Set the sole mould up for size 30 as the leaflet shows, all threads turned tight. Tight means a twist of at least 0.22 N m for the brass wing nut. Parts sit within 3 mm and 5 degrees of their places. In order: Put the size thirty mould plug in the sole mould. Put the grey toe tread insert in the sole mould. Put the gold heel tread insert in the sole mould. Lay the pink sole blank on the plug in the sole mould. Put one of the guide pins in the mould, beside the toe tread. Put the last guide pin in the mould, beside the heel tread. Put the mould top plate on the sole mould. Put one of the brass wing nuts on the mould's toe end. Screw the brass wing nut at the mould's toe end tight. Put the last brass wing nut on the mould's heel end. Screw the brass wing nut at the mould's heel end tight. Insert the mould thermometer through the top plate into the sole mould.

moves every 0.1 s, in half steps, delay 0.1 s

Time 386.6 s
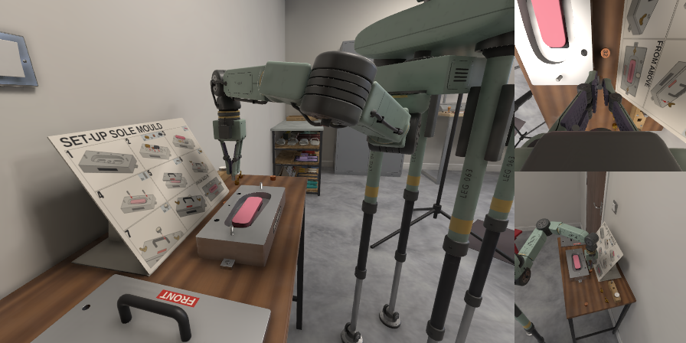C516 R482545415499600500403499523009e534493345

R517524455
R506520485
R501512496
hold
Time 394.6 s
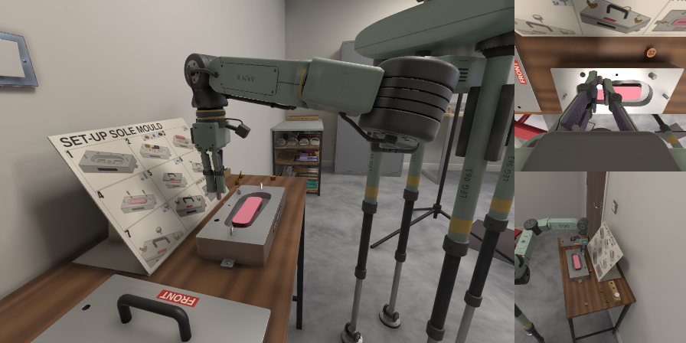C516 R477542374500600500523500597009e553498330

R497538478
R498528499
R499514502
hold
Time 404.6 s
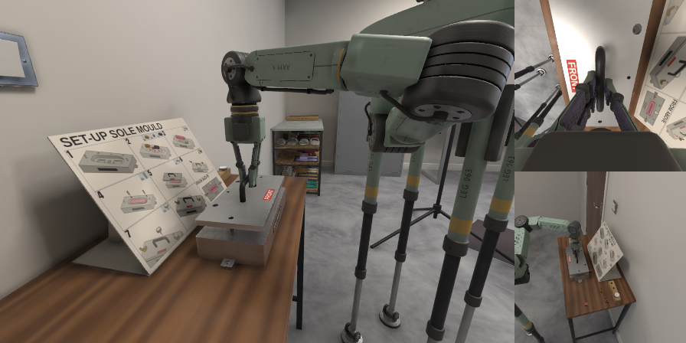C516 R494540383500600500403500522013e564491327

R502492501
R502496501
R502500501
R502502501
R502504501
R502502501
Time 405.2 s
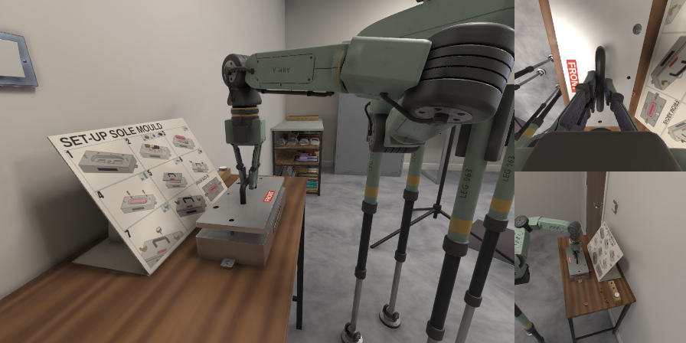C516 R495542383500600500403500522013e564491327

R502502501
R502502501
R502504501
R500502500
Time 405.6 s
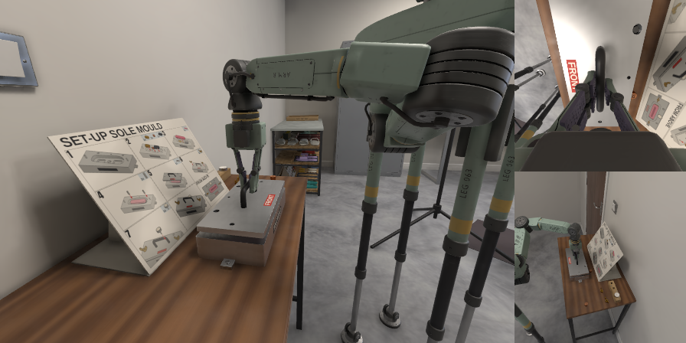C516 R495544383500600500403500523013e564492326

R500502500
R500502500
R502500501
R502496501
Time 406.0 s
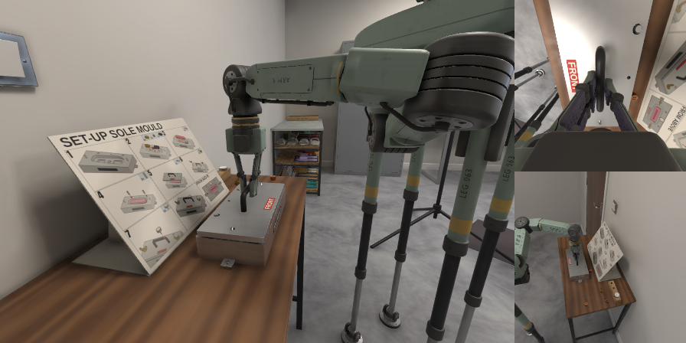C516 R495547383500600500403500522013e564494326

hold
hold
R502492501
hold
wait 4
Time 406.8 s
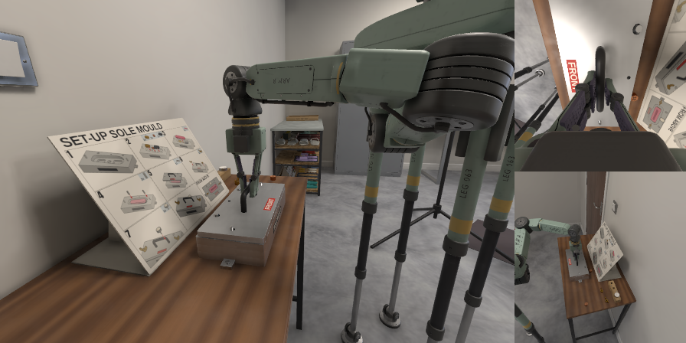C516 R495547383500600500403500522013e564494326

R502500501500500500510
hold
hold
hold
R500494500
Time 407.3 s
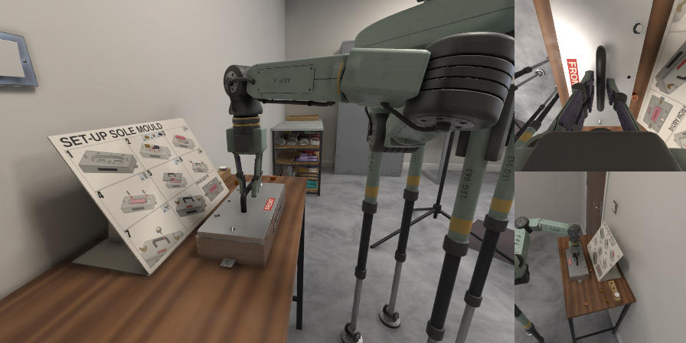C516 R495547383500600500403500523023e564494326

R500478500
R500456500
R500430500
R496420516
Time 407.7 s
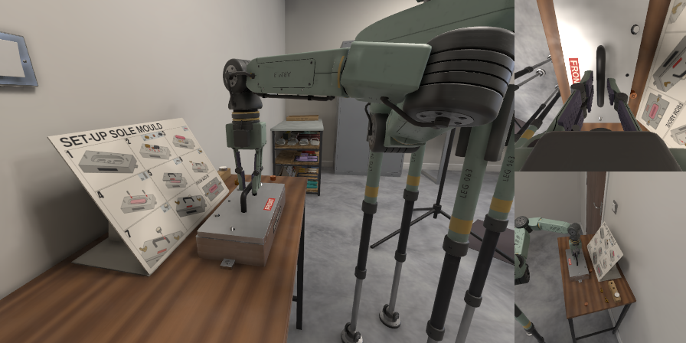C516 R495542383500600500403500522023e564492327

R487428548
R477448585500500500506
R470466610500498500500
R467480620e405484561
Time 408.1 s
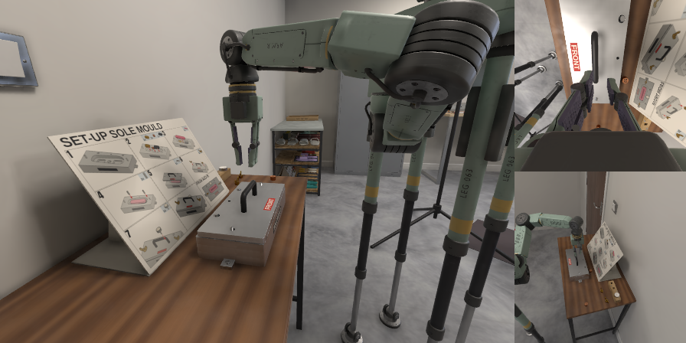C516 R493528392500600500403500522024e558484333

R466492628e397502567
R466508628502498501500e402506571
R470528621e417500574
R472548617502498501500e424506572
